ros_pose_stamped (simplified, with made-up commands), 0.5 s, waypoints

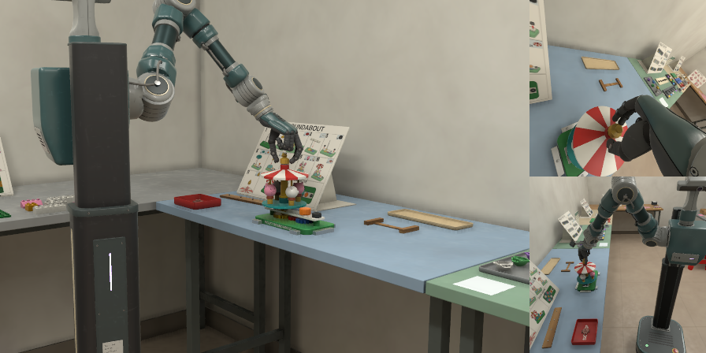R 108 -575 191, 0 -1 -100, -67 -74 0, 32, tips 15 23 124, 23 71 125, 6 71 125, -10 40 66, -22 39 59. Base. Camera -1556 307 424, 89 -44 -15, -44 -90 0
pose: {position: {x: 0.1078, y: -0.5753, z: 0.1913}, orientation: {x: 0.934, y: -0.358, z: 0.003, w: 0.003}}
gripper: {position: 0.0325}
thumb: {thumb_x: 0.0150, thumb_y: 0.0233, thumb_z: 0.1243}
index: {index_x: 0.0233, index_y: 0.0707, index_z: 0.1251}
middle: {middle_x: 0.0063, middle_y: 0.0708, middle_z: 0.1249}
ring: {ring_x: -0.0100, ring_y: 0.0401, ring_z: 0.0662}
little: {little_x: -0.0216, little_y: 0.0393, little_z: 0.0594}
base: {forward: 0.0000, left: 0.0000, turn_left: 0.000}

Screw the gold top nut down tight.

pose: {position: {x: 0.1076, y: -0.5751, z: 0.1914}, orientation: {x: 0.933, y: -0.360, z: 0.004, w: 0.003}}
gripper: {position: 0.0215}
thumb: {thumb_x: 0.0151, thumb_y: 0.0295, thumb_z: 0.1243}
index: {index_x: 0.0233, index_y: 0.0647, index_z: 0.1251}
middle: {middle_x: 0.0063, middle_y: 0.0649, middle_z: 0.1249}
ring: {ring_x: -0.0101, ring_y: 0.0402, ring_z: 0.0659}
little: {little_x: -0.0212, little_y: 0.0389, little_z: 0.0591}
base: {forward: 0.0000, left: -0.0001, turn_left: 0.000}
